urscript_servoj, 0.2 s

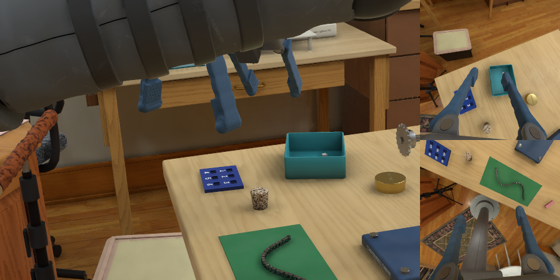R joints 101 38 -84 122 -116 119 -142, 399 -115 215, 0 0 -100, 12 -99 0, 124. L joints 96 11 -100 79 93 -106 -47, 698 63 148, 54 30 -79, 49 -87 1, 60. Camera -53 -780 468, 55 76 -34, 79 -61 -8
servoj([1.7662, 0.6617, -1.4609, 2.1244, -2.0166, 2.0707, -2.4762]) # right
rq_move(0) # right
servoj([1.6703, 0.1882, -1.7532, 1.3724, 1.6177, -1.8418, -0.8123]) # left
rq_move(132) # left

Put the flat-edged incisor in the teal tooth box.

servoj([1.7669, 0.6609, -1.4618, 2.1238, -2.0171, 2.0715, -2.4764]) # right
servoj([1.6787, 0.1930, -1.7529, 1.3804, 1.6395, -1.8585, -0.8053]) # left
